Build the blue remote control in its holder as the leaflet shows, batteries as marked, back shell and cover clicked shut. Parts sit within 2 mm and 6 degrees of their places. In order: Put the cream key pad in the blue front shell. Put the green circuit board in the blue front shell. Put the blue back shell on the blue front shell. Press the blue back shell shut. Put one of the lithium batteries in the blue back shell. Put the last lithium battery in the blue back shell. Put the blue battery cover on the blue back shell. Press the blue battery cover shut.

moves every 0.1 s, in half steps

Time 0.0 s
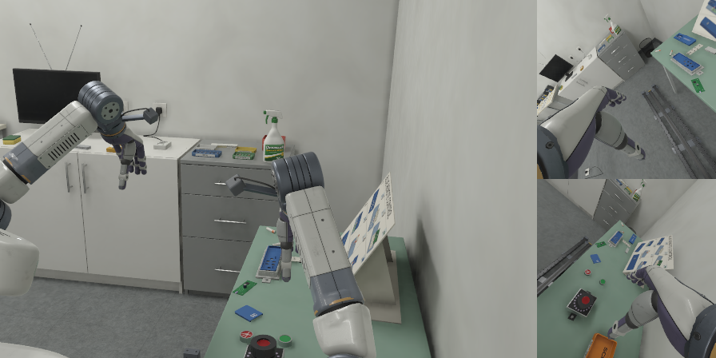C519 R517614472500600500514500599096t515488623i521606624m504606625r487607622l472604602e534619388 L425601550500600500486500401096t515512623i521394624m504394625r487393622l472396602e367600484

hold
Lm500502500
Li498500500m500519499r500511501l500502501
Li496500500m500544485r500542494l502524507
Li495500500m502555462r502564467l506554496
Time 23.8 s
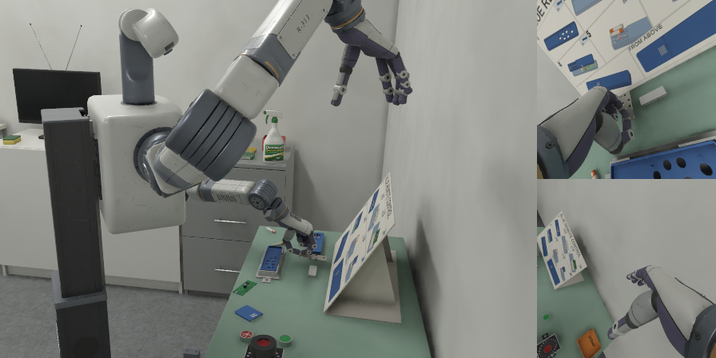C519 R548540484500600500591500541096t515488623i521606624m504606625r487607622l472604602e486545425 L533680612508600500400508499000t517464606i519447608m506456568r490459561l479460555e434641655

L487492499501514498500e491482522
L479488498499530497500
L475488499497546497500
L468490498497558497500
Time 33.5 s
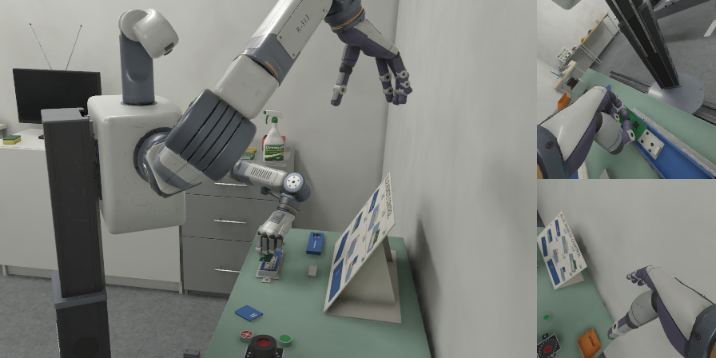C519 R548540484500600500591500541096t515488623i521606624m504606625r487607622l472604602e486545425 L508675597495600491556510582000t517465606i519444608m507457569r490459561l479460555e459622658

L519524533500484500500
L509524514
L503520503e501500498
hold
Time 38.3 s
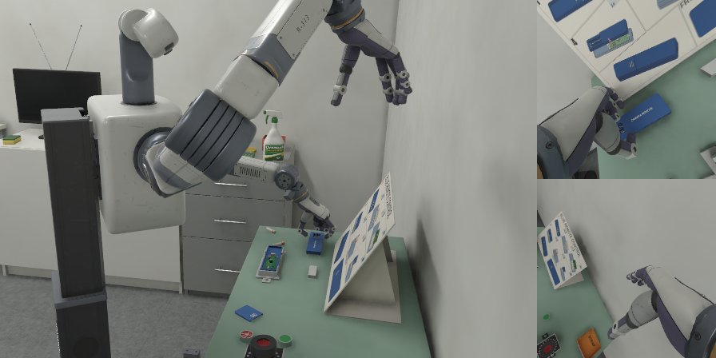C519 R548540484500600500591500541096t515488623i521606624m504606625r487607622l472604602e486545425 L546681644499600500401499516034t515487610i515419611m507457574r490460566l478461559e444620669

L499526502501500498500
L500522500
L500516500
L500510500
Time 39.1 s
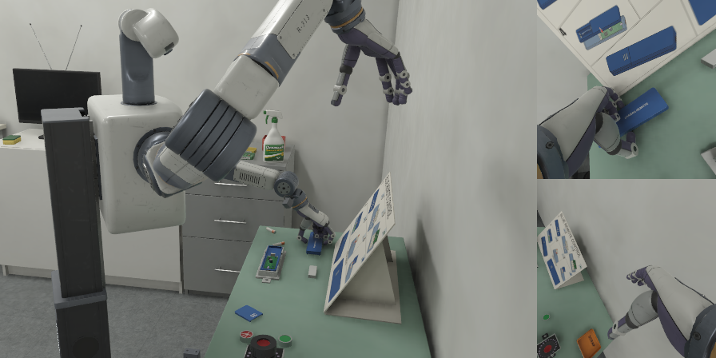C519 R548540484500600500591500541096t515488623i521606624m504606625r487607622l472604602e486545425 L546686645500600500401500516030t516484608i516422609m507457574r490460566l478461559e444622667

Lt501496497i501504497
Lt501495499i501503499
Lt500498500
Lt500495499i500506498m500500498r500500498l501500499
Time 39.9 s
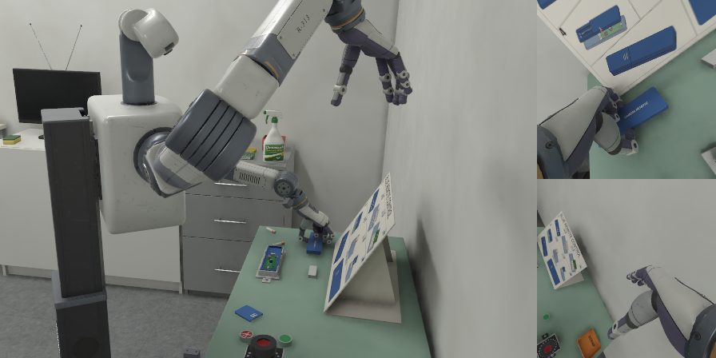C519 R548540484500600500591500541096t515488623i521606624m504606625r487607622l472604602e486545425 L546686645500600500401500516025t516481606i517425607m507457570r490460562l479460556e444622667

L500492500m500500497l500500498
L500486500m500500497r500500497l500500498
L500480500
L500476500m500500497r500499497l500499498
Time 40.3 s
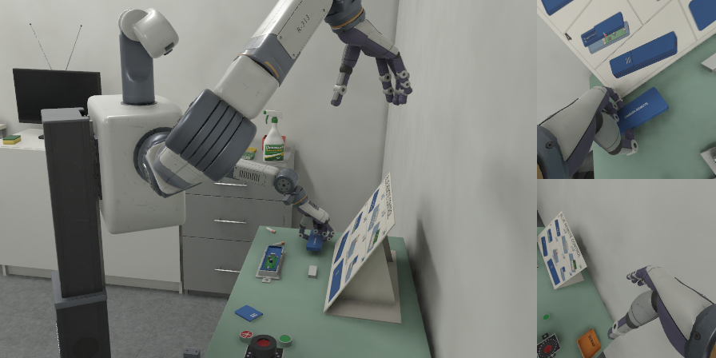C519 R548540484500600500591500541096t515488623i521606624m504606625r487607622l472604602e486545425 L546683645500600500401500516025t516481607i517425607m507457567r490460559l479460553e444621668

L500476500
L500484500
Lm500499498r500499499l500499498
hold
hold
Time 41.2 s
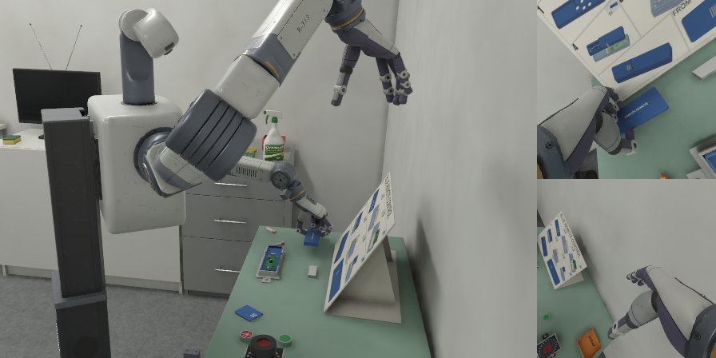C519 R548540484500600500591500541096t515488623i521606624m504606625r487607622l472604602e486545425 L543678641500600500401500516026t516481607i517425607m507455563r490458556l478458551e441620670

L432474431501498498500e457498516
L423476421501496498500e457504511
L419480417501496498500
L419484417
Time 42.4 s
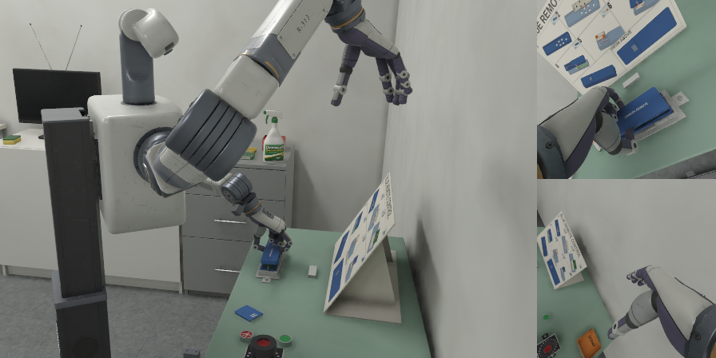C519 R548540484500600500591500541096t515488623i521606624m504606625r487607622l472604602e486545425 L511677608503600502401503512026t516481607i517425607m507455562r490458556l478458551e425628669

hold
hold
L500506500501500498500
L500510500
L500514500
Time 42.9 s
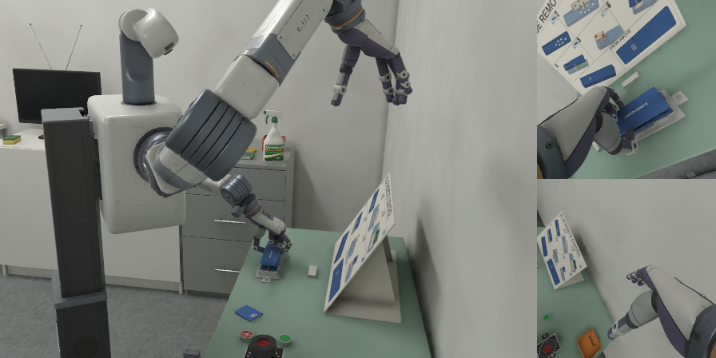C519 R548540484500600500591500541096t515488623i521606624m504606625r487607622l472604602e486545425 L511678608504600502401504512026t516481607i517425607m507455562r490458556l478458551e424629668

L500512500
L500512500
L500510500t502493498i500507498
Lt501498500i500503500
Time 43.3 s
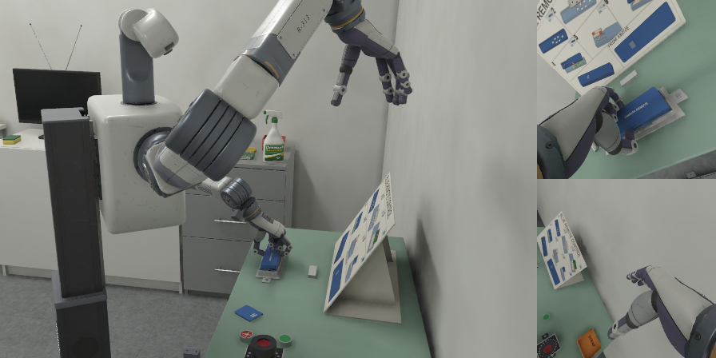C519 R548540484500600500591500541096t515488623i521606624m504606625r487607622l472604602e486545425 L511680608504600502401504512026t516481607i517425607m507455562r490458556l478458551e424630668

Lt499501500i500499500
Lt498503501i500497500
Lt499505503i500496502
hold
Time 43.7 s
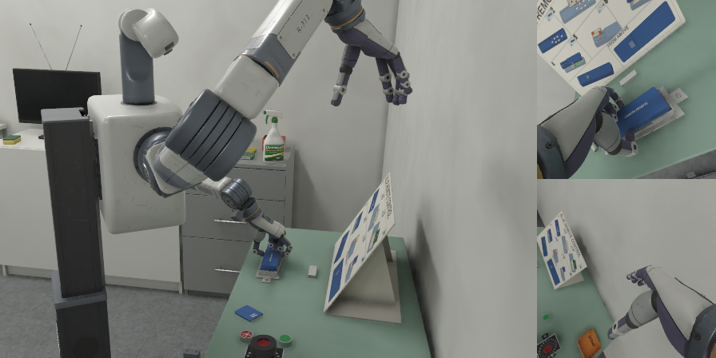C519 R548540484500600500591500541096t515488623i521606624m504606625r487607622l472604602e486545425 L511681608504600502401504512030t515484608i517422608m507455562r490458556l478458551e424630668

Li499498502m500501502r500501502l500501501
Lm500501507r500500504l500501503
Lm500501508r500501503l501502506
Lm500501507r500501506l500500504
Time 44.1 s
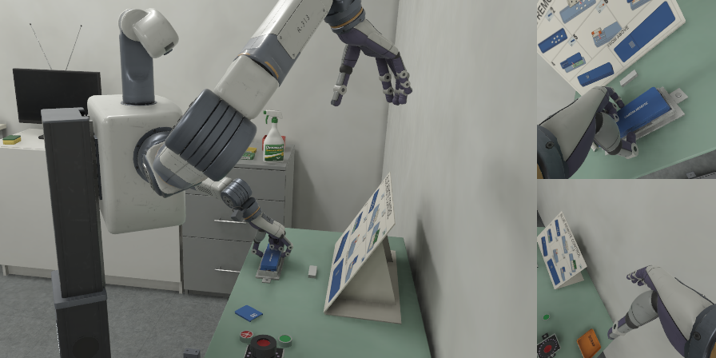C519 R548540484500600500591500541096t515488623i521606624m504606625r487607622l472604602e486545425 L511681608504600502401504512033t516486610i516420610m507456568r490458559l478460554e424630668

Lm500500505l500500502
Lr500501505l500500502
Lm500500502r500500502
L500498500r500500502
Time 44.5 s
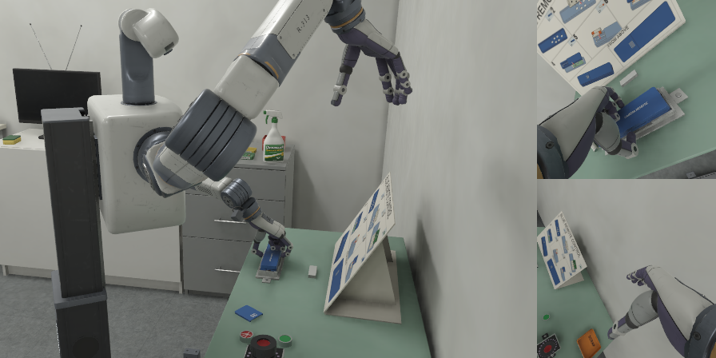C519 R548540484500600500591500541096t515488623i521606624m504606625r487607622l472604602e486545425 L511681608504600502401504512033t516486610i516420610m507456573r490460565l478460557e424630668

L500488500l501500502
L500476500
L500476500
L500482500t501496497i501506498l500501501e508488507
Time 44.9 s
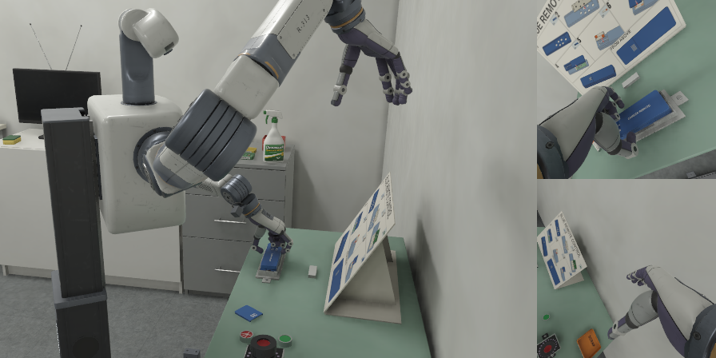C519 R548540484500600500591500541096t515488623i521606624m504606625r487607622l472604602e486545425 L511678608504600502401504512033t516486610i516420610m507457574r490460566l479460559e424629669

L502492501499500504500t501489497i501512498
L502500501497500507500t501489497i501511498
L502504501497500507500t501490499
Lt500496500i500501499
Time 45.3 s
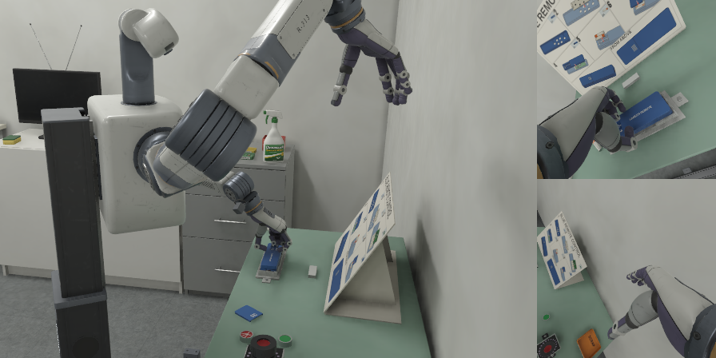C519 R548540484500600500591500541096t515488623i521606624m504606625r487607622l472604602e486545425 L511676608501600501401501512018t517476607i517431608m507457574r490460566l478461560e426627669

Lt500502499i501504498m500500499r500500499l501500499
Lt500503500i501505500m500500501r501500500l501500500
Lt500499500
Li500502501r500500501
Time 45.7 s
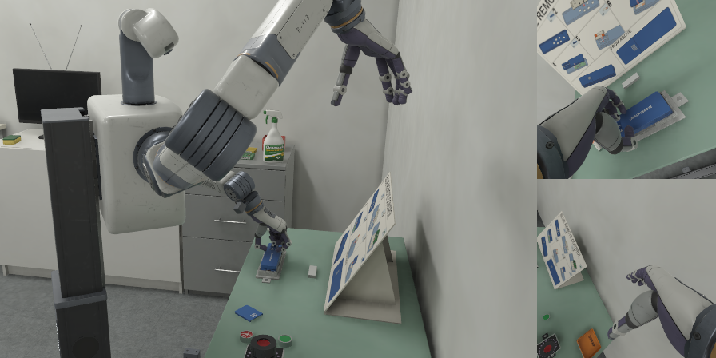C519 R548540484500600500591500541096t515488623i521606624m504606625r487607622l472604602e486545425 L511677608500600501401500512014t517476606i518436607m507457574r491460566l479461559e427627669

Lt501496500
Lt501497500
Lt501496498i501505498m500500498r500500499l500500499
Lt500498500i500501500m499500500l500499500
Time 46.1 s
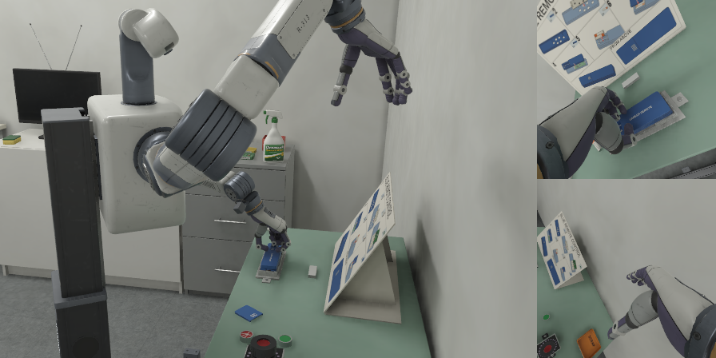C519 R548540484500600500591500541096t515488623i521606624m504606625r487607622l472604602e486545425 L511677608500600500401500512010t518472607i518436608m507457575r490460566l479461559e427627669

Lt500496499i500504499m500500499l500500499
Lt500500501i499498501m500500501l500500501
L500506500r500500501
L500512500
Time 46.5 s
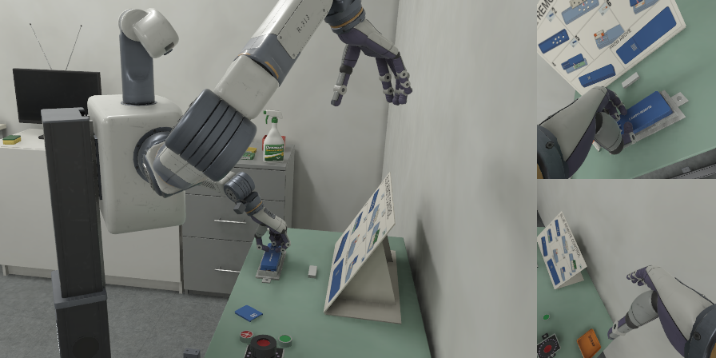C519 R548540484500600500591500541096t515488623i521606624m504606625r487607622l472604602e486545425 L511677608500600500401500512007t518469606i518437608m506457574r490460566l479461560e427627669

L500516500
L500516500
L500520500
L500526500i500499501
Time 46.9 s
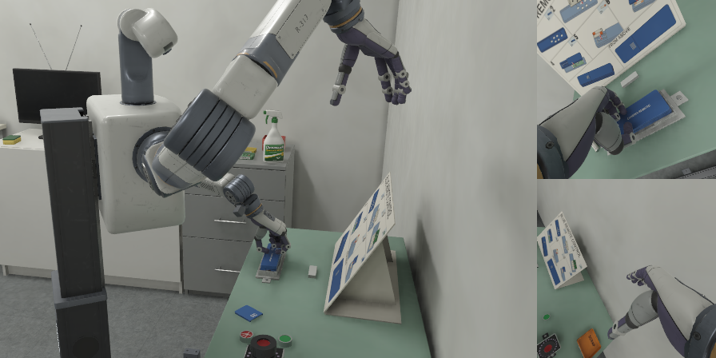C519 R547540484500600500591500541096t515488623i521606624m504606625r487607622l472604602e486545425 L511679608501600500401501512007t518469605i518438606m506457574r490460566l479461560e426628669

L498532499499500502500
L497536501
Li499498503
L499534502i499498502
Lt500498501i500501501m500500499r500500499l500500499
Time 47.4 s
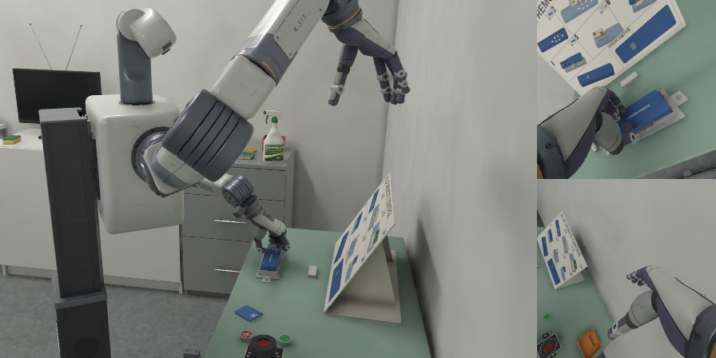C519 R547540483500600500591500541096t515488623i521606624m504606625r487607622l472604602e486545425 L511679608502600500401502512007t517469604i518437606m506457574r490460566l479461560e425628669

Lt500496500i500504500m500500497r500500497l501500497
L500532500t501495500i501505500m500500498r500500498l501500498
L497516501t500498501i500502501
L495498502500502504500t500502503i499498503m500500501r500500501l500500501
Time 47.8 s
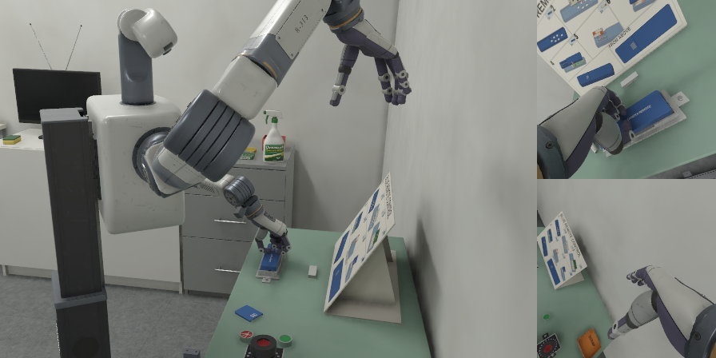C519 R547540483500600500591500541096t515488623i521606624m504606625r487607622l472604602e486545425 L511680608502600500401502512002t517465603i519439604m507457572r490460564l479461558e426629669

L498472516501514503500t500506503i499496503m500500502r500500502l500500502
L506452534502530501500i499495503
L515460555502546501500l500500501
L518486569499556502500e500418543
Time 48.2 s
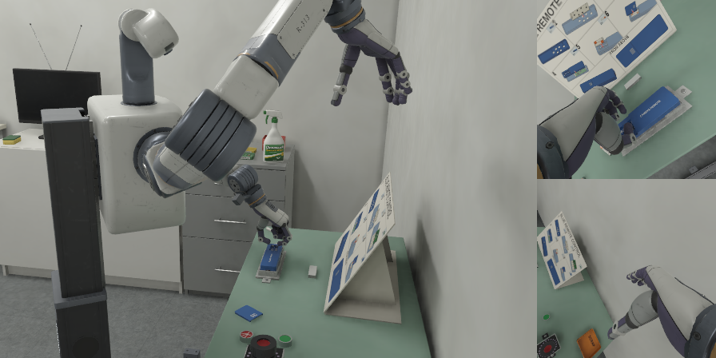C519 R548540484500600500591500541096t515488623i521606624m504606625r487607622l472604602e486545425 L512673614500600501405500531010t517471606i518435608m507457574r490460566l479461560e425620674

L521502579499562502500i500501500e507418537
L522510577498558499500i500501500e511442521
L522514577498558499500t500499500
L518518569500554500500
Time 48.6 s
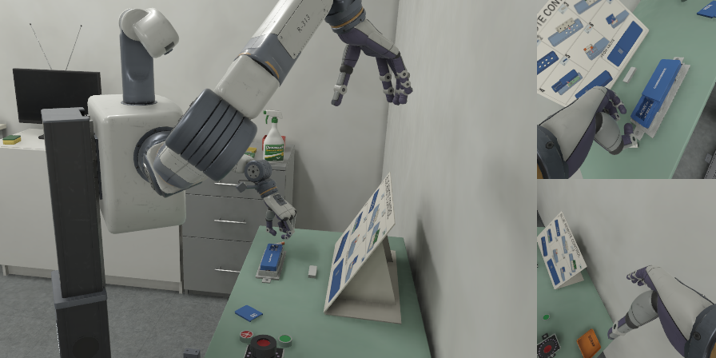C519 R548540484500600500591500541096t515488623i521606624m504606625r487607622l472604602e486545425 L517675631500600500426499567010t518471606i517435608m507457574r490460566l479461560e427607679

L518522565500550500500
L514524553498538499500
L510520534498524499500
L504512519
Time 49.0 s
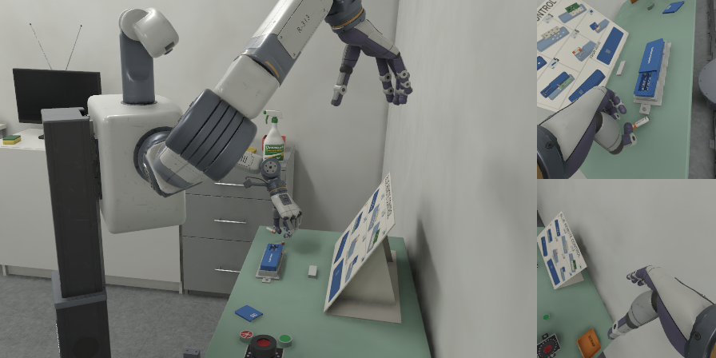C519 R548540484500600500591500541096t515488623i521606624m504606625r487607622l472604602e486545425 L520679642500600499447500585009t518470606i517435608m507457574r490460566l479461560e432610678

hold
hold
hold
L500504500
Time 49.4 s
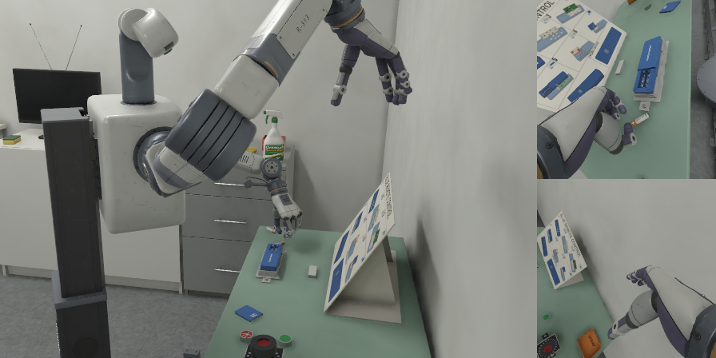C519 R548540484500600500591500541096t515488623i521606624m504606625r487607622l472604602e486545425 L520679642500600500448500585009t518470606i517435608m507457574r490460566l479461560e433610677

L494516498
L488528493
L490532494
L494528498
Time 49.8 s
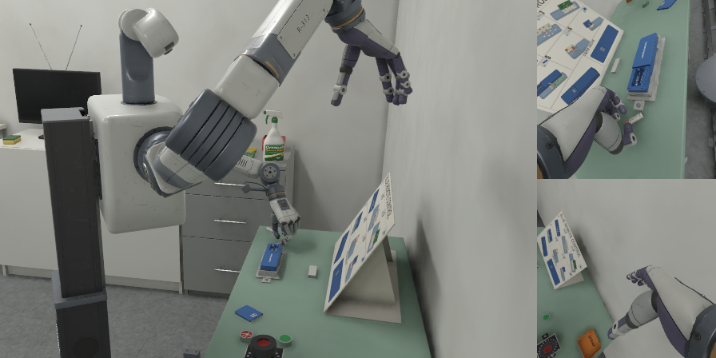C519 R548540484500600500591500541096t515488623i521606624m504606625r487607622l472604602e486545425 L518684642500600500448500585009t518470606i517435608m507457574r490460566l479461560e432612677

L498522499
L500516500
hold
L500504500
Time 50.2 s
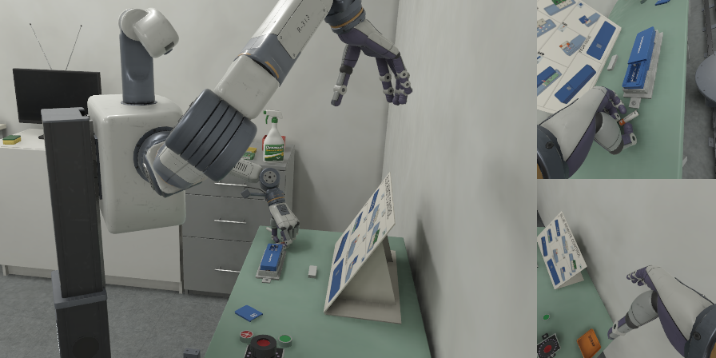C519 R548540484500600500591500541096t515488623i521606624m504606625r487607622l472604602e486545425 L518687642500600500448500585009t518470606i517435608m507457574r490460566l479461560e432613676

hold
Lt500496500i501505500
L500502500500502500500
Li501505500
Lt500498500i500505500
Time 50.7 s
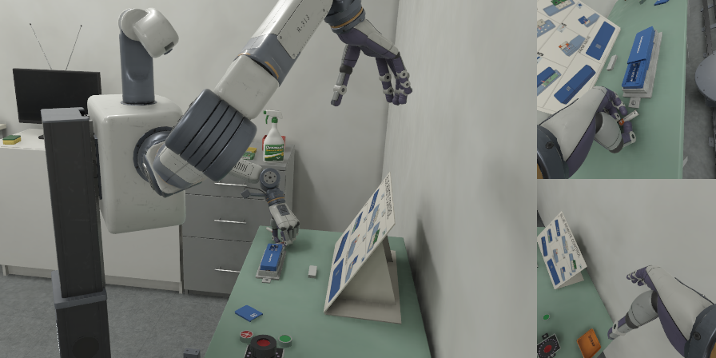C519 R548540484500600500591500541096t515488623i521606624m504606625r487607622l472604602e486545425 L518688642500600500449500586003t518467606i518440608m507457574r490460566l479461560e432614676

L500500500t500498500i500505500
Lt500502500i500505500
Lt500502500i500501500
Lt500499499i500501499m500500499r500500499l500500499
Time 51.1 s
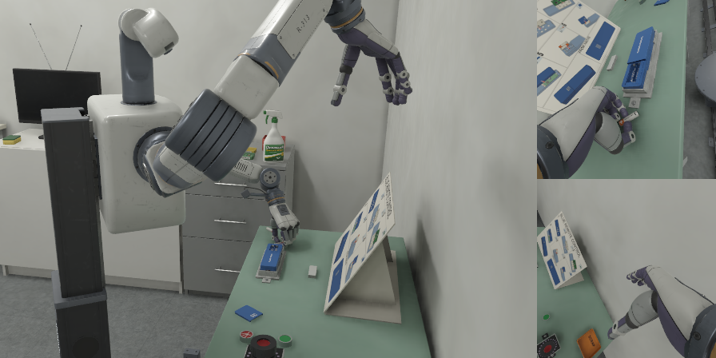C519 R548540484500600500591500541096t515488623i521606624m504606625r487607622l472604602e486545425 L518688641500600500449500586002t517468606i519444608m507457574r490460566l479461560e432614676

Lt500496498i500502498m500500497r500500497l500500497
Li501503498l501500497
L500498500t501497499m500500497r500500497
L500494500i500504499m500500497r500500497l501499498
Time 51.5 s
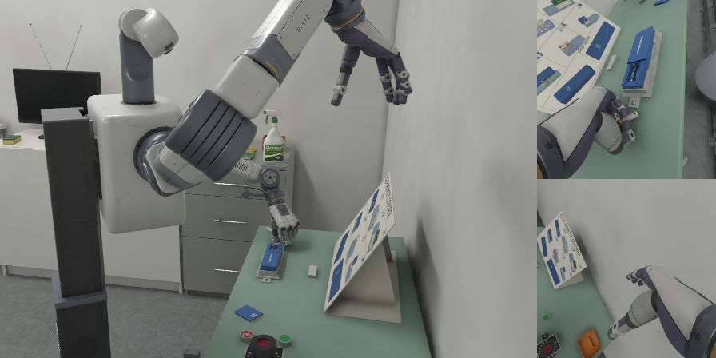C519 R548540484500600500591500541096t515488623i521606624m504606625r487607622l472604602e486545425 L518688642500600500449500586000t518465605i519444607m507457571r490460563l479461557e432614676

L500488500i500504499m500500497r500500497l500500498
L500484500t500497499m500500497r500500497l500500498
L500478500t500496499i501504498m500500497r500500497l500500498
L500476500
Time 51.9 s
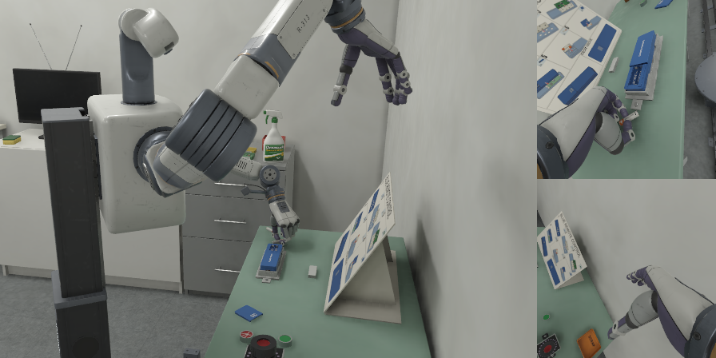C519 R548540484500600500591500541096t515488623i521606624m504606625r487607622l472604602e486545425 L518685641500600500449500586000t518465606i519445608m507457568r491460560l479461555e432612677

L500480500m500499498r499499498l500499498
L500490500
hold
L500500500m500500499r500498499l500499500
hold
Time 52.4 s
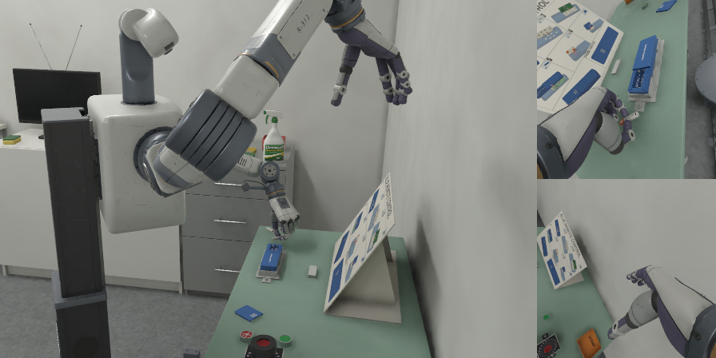C519 R548540484500600500591500541096t515488623i521606624m504606625r487607622l472604602e486545425 L518682641500600500449500586000t518465606i519445608m507456565r490459558l478459552e431611677

L500494496500498500500e500490504
L498484489500492500500
L497476480502480501500
L493472467502462501500
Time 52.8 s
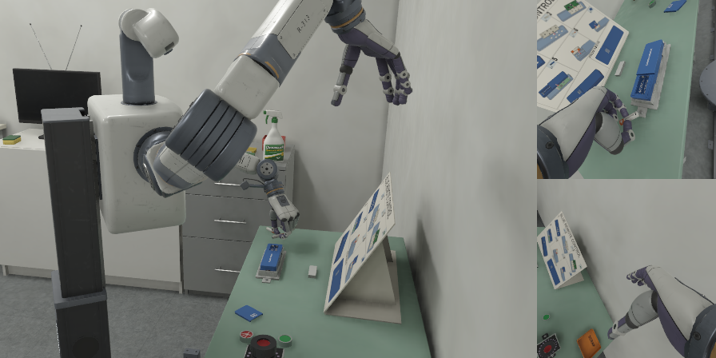C519 R548540484500600500591500541096t515488623i521606624m504606625r487607622l472604602e486545425 L518679639500600500443499582000t518465606i519445608m507456564r490458557l478459552e430609678

L491472456500446500500
L491476451497438501500e472498506
L492484450496436500500e473532492
L493492452497430501500e475554482
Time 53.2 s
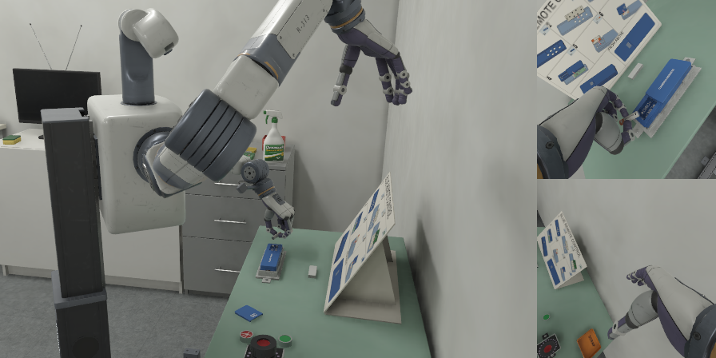C519 R548540484500600500591500541096t515488623i521606624m504606625r487607622l472604602e486545425 L516674630499600499415499552000t518465606i519445608m507456564r490458557l478459552e424609679

L494498455498428499500
L497506464498438499500
L497512473498456499500
L499518487500478500500
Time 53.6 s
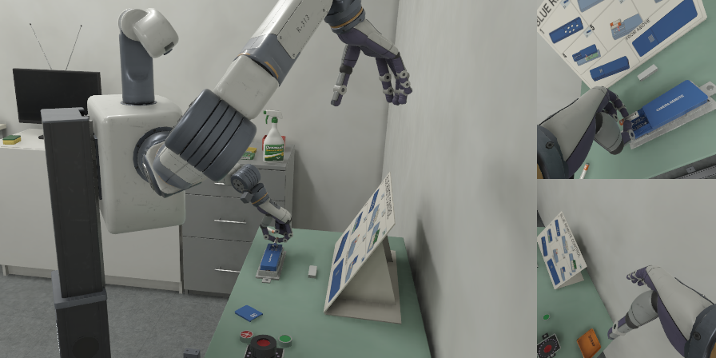C519 R548540484500600500591500541096t515488623i521606624m504606625r487607622l472604602e486545425 L515675622500600497401500512000t518465606i519445608m507456564r490458557l478459552e423620675

L500520496
hold
hold
hold
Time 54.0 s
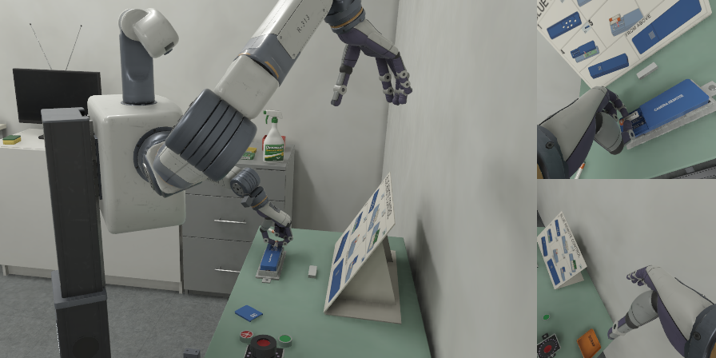C519 R548540484500600500591500541096t515488623i521606624m504606625r487607622l472604602e486545425 L514678621500600498400500509000t518465606i519445608m507456564r490458557l478459552e423622673

L500502500496502500500
L501504503489502500500
L501506503
L499508502
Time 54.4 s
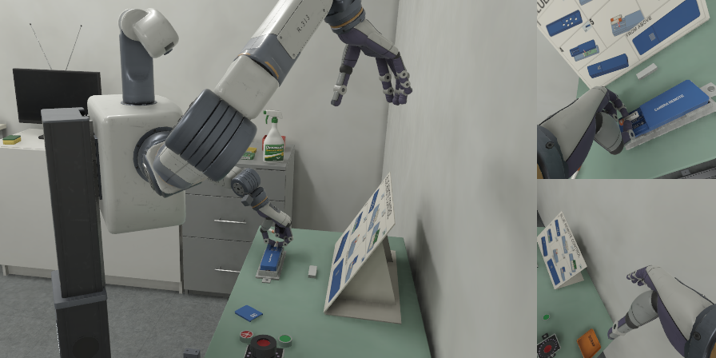C519 R548540484500600500591500541096t515488623i521606624m504606625r487607622l472604602e486545425 L515678621500600493401500510000t518465606i519445608m507456564r490458557l478459552e422621674

L498508499
L500506500t500497499i500503499
L500504500t500499500i500501500
Lt500501500i500499500
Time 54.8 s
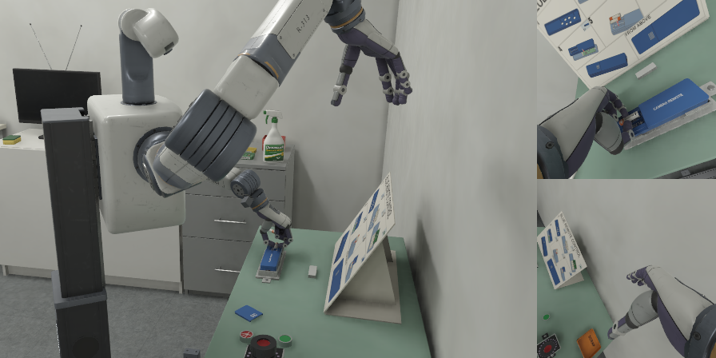C519 R548540484500600500591500541096t515488623i521606624m504606625r487607622l472604602e486545425 L515679621500600493401501510000t518466607i519445608m507456564r490458557l478459552e422621674

Lt500503500i500496500
Lt500503500
hold
Lt500499500
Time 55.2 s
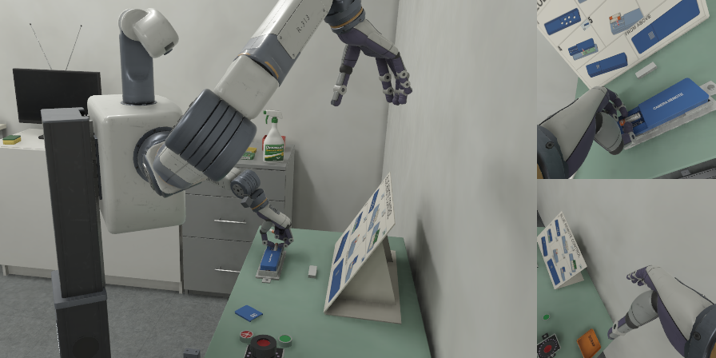C519 R548540484500600500591500541096t515488623i521606624m504606625r487607622l472604602e486545425 L514679621500600493401500510004t518469607i519442607m507456564r490458557l478459552e422621674

Lt500499500i499498501
hold
Li499498501
Li500498501
hold
Li500498501
L502496501i500498501
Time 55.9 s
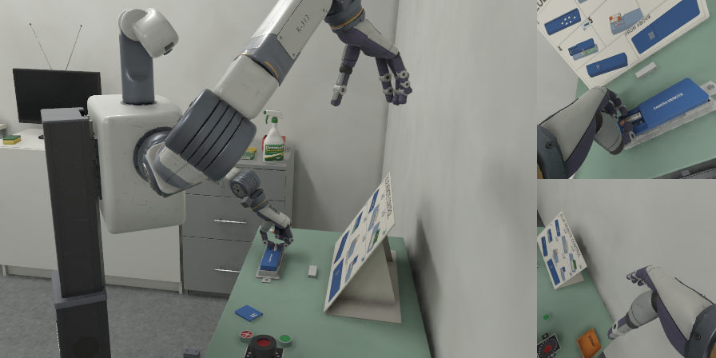C519 R548540484500600500591500541096t515488623i521606624m504606625r487607622l472604602e486545425 L514679621500600493401500510004t518468607i519441608m507456564r490458557l478459552e422621674

L504488501i500498501
L509486505504500500500i500498500m500500502r500501501l500500501
L517490511511500500500m500501505r500500502
L519498512513500499500m500500506r500502506l501503503
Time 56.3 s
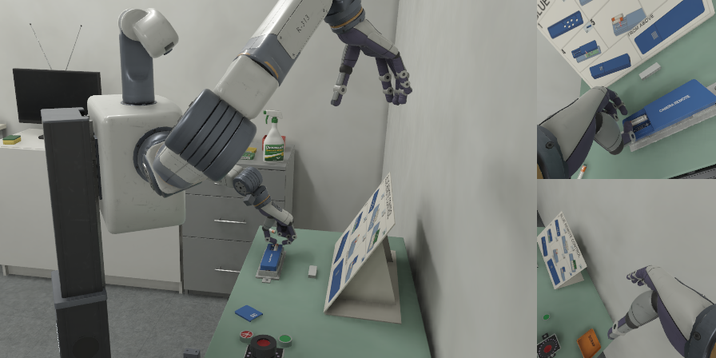C519 R548540484500600500591500541096t515488623i521606624m504606625r487607622l472604602e486545425 L517677623500600498401500510005t518468607i519438608m507457568r490458559l478459553e424621674

L512504507m500500506l501502504
L504508501m500500505r500500504l500501502
L500510496r500500502l500500502
L498512495i499501500r500500502l500500502
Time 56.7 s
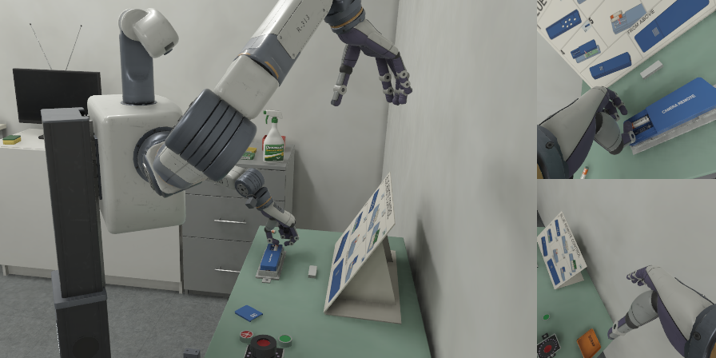C519 R548540484500600500591500541096t515488623i521606624m504606625r487607622l472604602e486545425 L518679623500600500401500510004t517467606i518438608m507457574r490459564l478461557e425622673

L500514496r500500502
L499518497t500500501r500500502l501500502
L500520500
L500516500
